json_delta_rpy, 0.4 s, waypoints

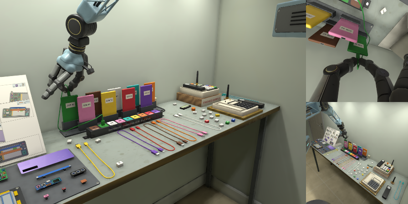R 552 863 1015, 31 34 -89, -78 62 -3, 0, tips 0 -10 176, 30 126 155, 0 13 178, -30 55 186. Base. Camera -398 589 1231, 95 -9 -29, -9 -100 0

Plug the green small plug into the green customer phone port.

{"arm": {"position": {"x": 0.0, "y": -0.7, "z": -8.9}, "rotation": {"roll": -0.4, "pitch": 0.2, "yaw": 0.0}, "thumb": {"thumb_x": 0.0, "thumb_y": -0.9, "thumb_z": -1.0}, "middle": {"middle_x": 0.0, "middle_y": -9.7, "middle_z": -3.8}, "ring": {"ring_x": 0.0, "ring_y": -3.8, "ring_z": -1.0}}}
